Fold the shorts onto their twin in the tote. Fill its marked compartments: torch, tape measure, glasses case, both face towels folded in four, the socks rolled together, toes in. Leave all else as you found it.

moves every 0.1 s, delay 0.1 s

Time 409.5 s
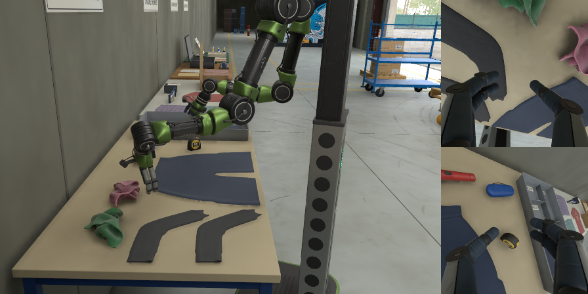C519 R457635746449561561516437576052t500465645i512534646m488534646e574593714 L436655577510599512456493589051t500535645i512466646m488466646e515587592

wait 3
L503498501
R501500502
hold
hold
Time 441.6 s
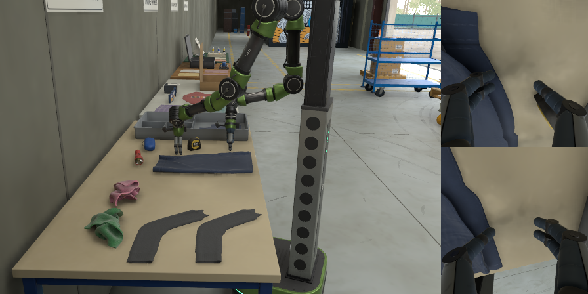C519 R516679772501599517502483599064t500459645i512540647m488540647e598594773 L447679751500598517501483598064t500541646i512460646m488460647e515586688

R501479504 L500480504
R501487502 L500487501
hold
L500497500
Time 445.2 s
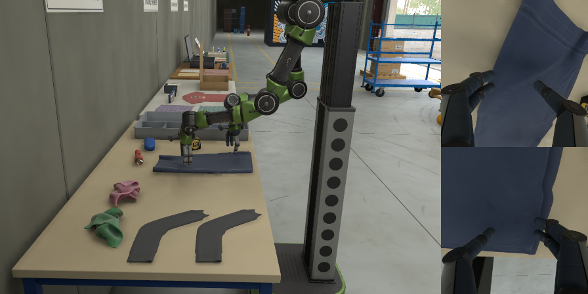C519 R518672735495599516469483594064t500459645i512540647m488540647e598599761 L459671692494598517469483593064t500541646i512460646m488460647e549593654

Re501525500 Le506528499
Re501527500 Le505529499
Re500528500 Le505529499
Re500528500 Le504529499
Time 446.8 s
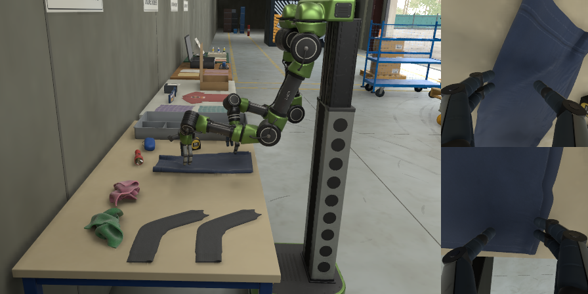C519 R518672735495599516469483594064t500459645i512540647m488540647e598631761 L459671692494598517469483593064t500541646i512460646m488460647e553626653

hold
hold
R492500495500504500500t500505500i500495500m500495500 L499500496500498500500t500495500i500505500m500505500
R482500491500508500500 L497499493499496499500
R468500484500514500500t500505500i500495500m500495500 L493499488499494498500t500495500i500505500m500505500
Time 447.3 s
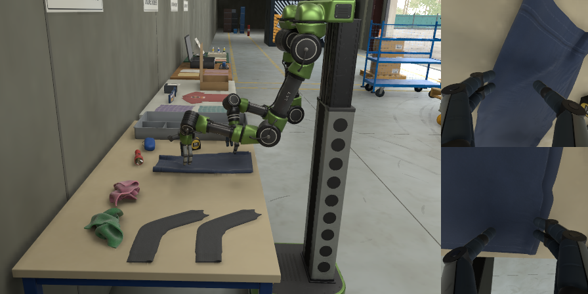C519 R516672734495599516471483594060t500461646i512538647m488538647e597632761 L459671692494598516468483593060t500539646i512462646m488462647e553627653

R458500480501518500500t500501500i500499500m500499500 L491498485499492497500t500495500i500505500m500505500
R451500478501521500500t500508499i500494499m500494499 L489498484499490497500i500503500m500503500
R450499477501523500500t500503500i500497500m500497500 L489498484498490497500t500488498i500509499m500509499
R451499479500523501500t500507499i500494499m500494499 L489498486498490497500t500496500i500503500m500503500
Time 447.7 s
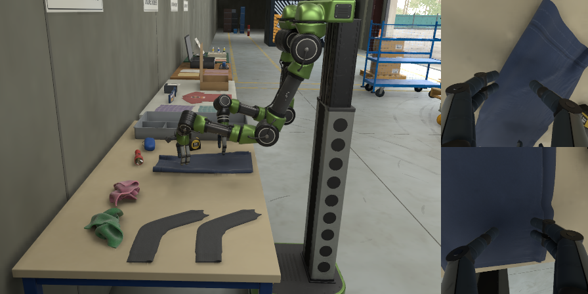C519 R503672729500598518490482598049t500467645i512533647m488533646e585632758 L456671687496599515459485590049t500533646i512467646m488467647e551626653

R452499481500523501500t500499500i500499500m500500501 L489498487498490498500t500502500i500500501m500499500
R453499483500523501500m500501500 L489498489498489498500i500497501m500497501
R454499485500523501500 L489498490498489497500i500498500m500498500
R456500486500523501500i500501500 L489499491498489497500
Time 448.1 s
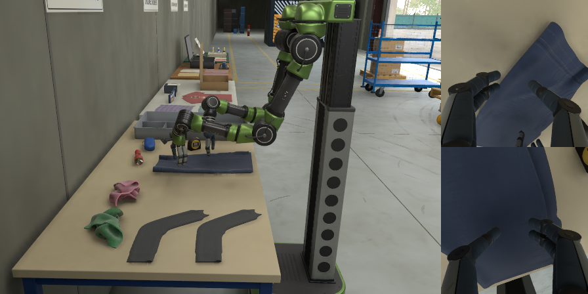C519 R486672723505598518516481597047t500468645i512531646m488532647e570631754 L452670683497599512448488585047t500532645i512468647m488468647e548625652

R457500487501523501500 L488498493498490497500
R458500488501523501500 L488498494498490497500
R459499490501523501500 L488498495498490497500
R460499491500523501500 L488499496499490497500
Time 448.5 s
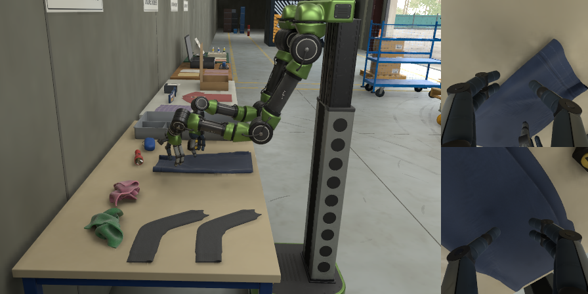C519 R472672720509598517541480589048t500467645i512532646m488532646e558627750 L447670681500600510438493578048t500533645i512468647m488468646e545624652

R460499493500522501500 L488499496499489498500
R461500494500522501500 L488499497498489498500
R462500495501522500500 L488499497498489497500
R463500495501523500500 L487499498498490497500
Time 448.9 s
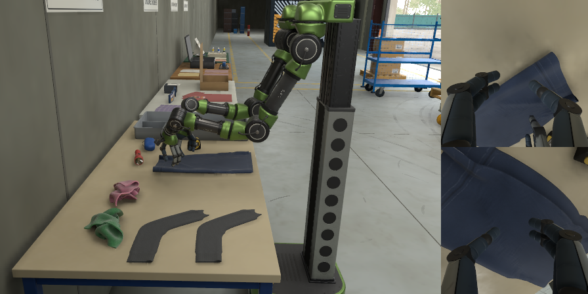C519 R458672718513598515562480576048t500467645i512532646m488532646e546623747 L443670680502600508429496570048t500533645i512468647m488468646e541622653

R464500496501523501500 L487499499498490497500
R465500497500523501500 L487499499498490498500
R467500498500522501500 L488499499498490497500
R471503500500516501500 L490499500499490497500
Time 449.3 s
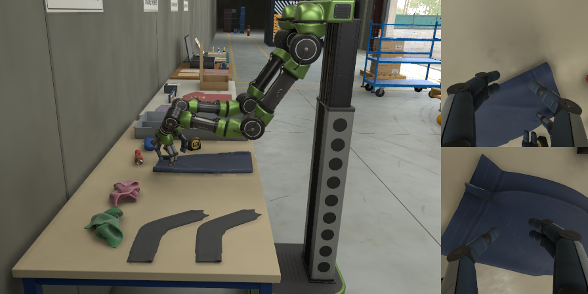C519 R446673717518598512580479557048t500467645i512532646m488532646e535616744 L439670679505600506421500562048t500533645i512468647m488468646e536619654

R476507501 L491499501499490497500
R481512502 L493500502498491498500
R485515502 L494500503498491498500
R488517504 L495501505498491498500
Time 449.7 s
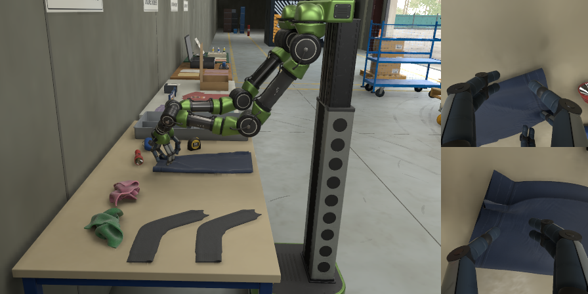C519 R438676717519598510585479548048t500467645i512532646m488532646e527610743 L435670680507600505415504552048t500533645i512468647m488468646e533617655

R490516507 L493501506499491498500
R494511512 L494501507
R497506518 L495501507499496499500
R500503522 L497501506
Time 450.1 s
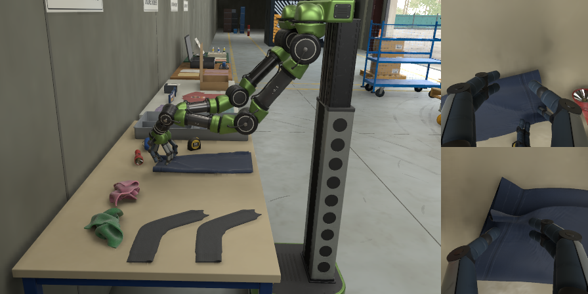C519 R435681720518598510585479548048t500467645i512532646m488532646e523606743 L433671682509599505411506545048t500533645i512468647m488468646e530615657

R501501524 L498500506
R501501524 L498501506
R500500524 L499501506
R500500524t500500501 L498501506
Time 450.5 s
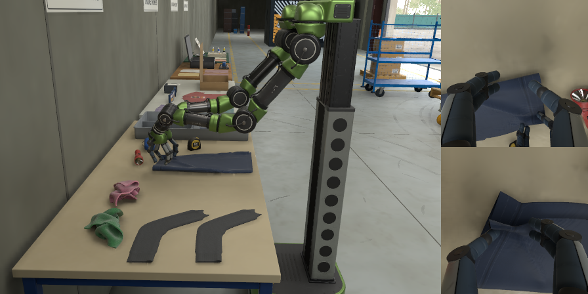C519 R435681727518598510585480548048t500467645i512532646m488532646e524608746 L432672684509599504410507544048t500533645i512468647m488468646e528614658

R500500523 L498500507
R499497519498501501500 L495501510
R497494512496503502500 L493500513
R493488502495504503500 L490500514
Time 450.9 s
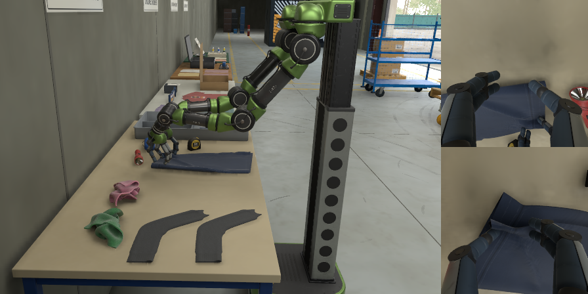C519 R434681734517598509586481548048t500467646i512532646m488532646e525609749 L431672686509599504410507544048t500533645i512468647m488468646e527613659

R489483492494505504500 L491500513
R487480484493505505500 L491500512
R487481479493505505500 L493500510
R491486478494504504500 L495501508
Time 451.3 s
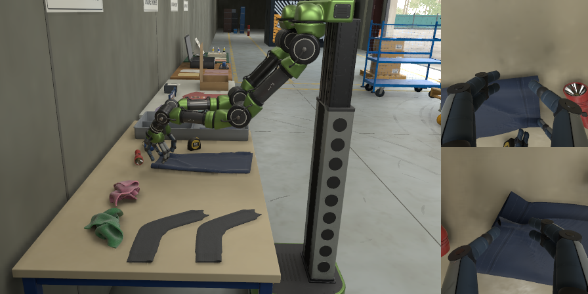C519 R430676732513599501589488544048t500467646i512532646m488532646e525609751 L428673691510599504410507544048t500533645i512468647m488468646e523609662

R495493477495503503500 L497503507
R500502479 L500508506
R501507481 L501510505
R502508485 L501510503
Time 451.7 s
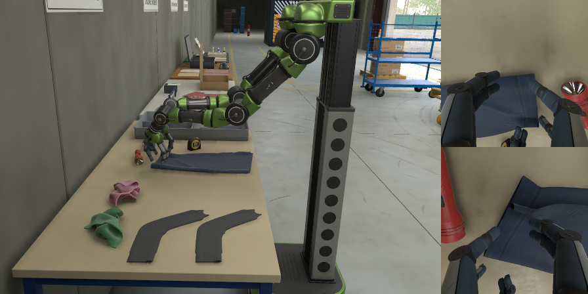C519 R428675725510599496591493541048t500467646i512532646m488532646e524608749 L426674693510599504410507544048t500533645i512468647m488468646e521607663

R502507489 L501508502
R502504494
hold
L502500500
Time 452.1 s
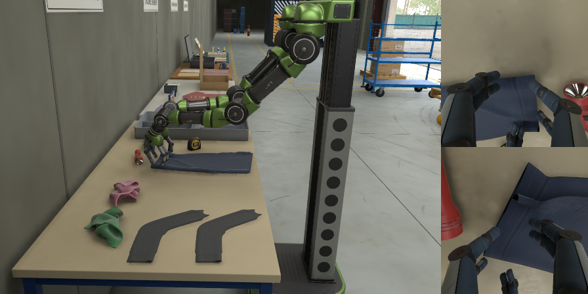C519 R428677721510599496591493541048t500467646i512532646m488532646e523607747 L426677694509599504410507544048t500533645i512468647m488468646e520606664

R501499500
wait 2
R501498500e498502500 Le497502500
Re498506500 L501498500e498506500
Re499512500 Le499512499
Re499516500 Le499516499
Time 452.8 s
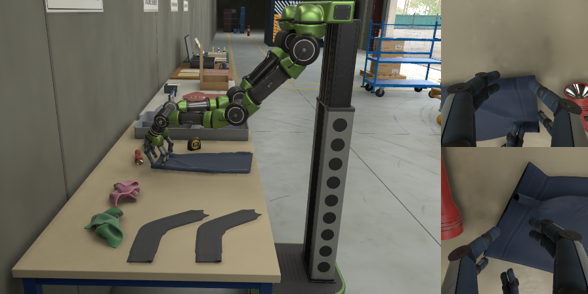C519 R428677721509599496591493541048t500467646i512532646m488532646e523608747 L426677694509599504410507544048t500533645i512468647m488468646e521607664

Re499519500 Le499519499
Re499518500 L501499500e499518499
R501499500e498515500 Le498515500
Re498509500
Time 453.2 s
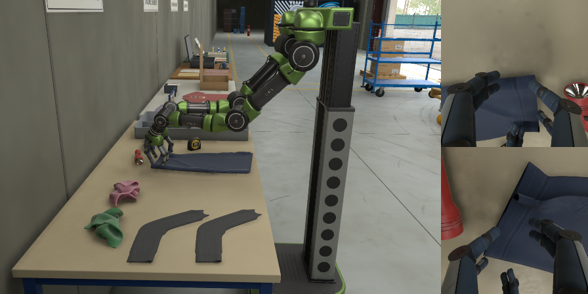C519 R428677721509599496591493541048t500467646i512532646m488532646e524615747 L426677694509599504410507544048t500533645i512468647m488468646e521614663

hold
hold
hold
R501500505500501500500 L500500504500501500500
R501500510500502500500 L498500509500502500500
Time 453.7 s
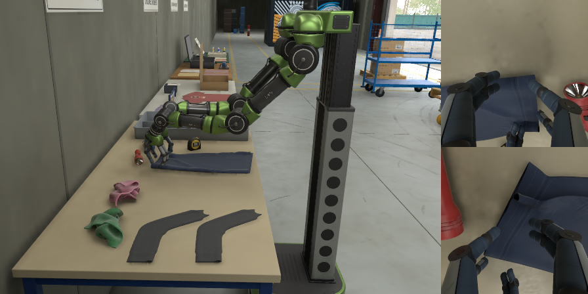C519 R428677721509599496591493541048t500467646i512532646m488532646e524618747 L426677694509599504410507544048t500533645i512468647m488468646e521617663

R501501518500505500500 L495501517500504499500
R500503523500506499500 L493502522500505499500
R500506522500507499500 L494505522500505498500
R500508516501507499500 L496508518500505499500
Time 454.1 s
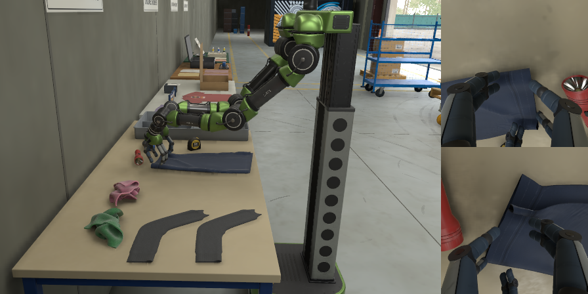C519 R428678727510599495593493537048t500467646i512532646m488532646e525619749 L425678699511599503412508547048t500533645i512468647m488468646e518613666

R501510509 L498510511
R501511504 L500511505500502500500
R501511501 L502510501
R501510500 L502510500
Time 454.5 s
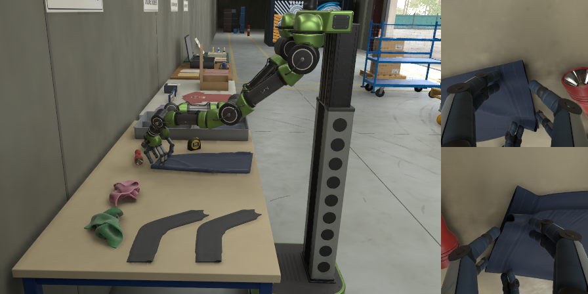C519 R428681730510599495594492532048t500467646i512532646m488532646e525619750 L424681703512599503414509551048t500533645i512468647m488468646e515609669

R501509499 L502508500
R501507499 L501507500
hold
R502503500
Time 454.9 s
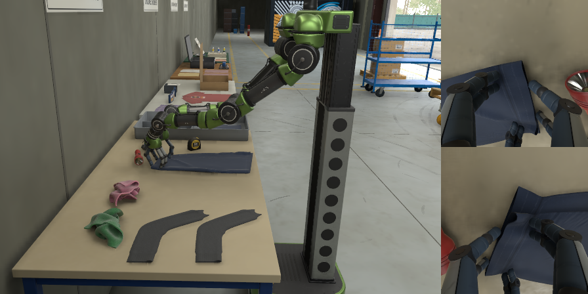C519 R428684730510599495595492532047t500468646i512532646m488532646e524618750 L424684703512599503414509551048t500533645i512467646m488468646e514607669

Rt500499499 Li500501500
hold
R502503500 Lt500501501
Rt500499500
Rt500504500i500496500m500495500 L503502499500500499500t500496500i500505500m500505500
R503502500500500499500 L504503499t500495500
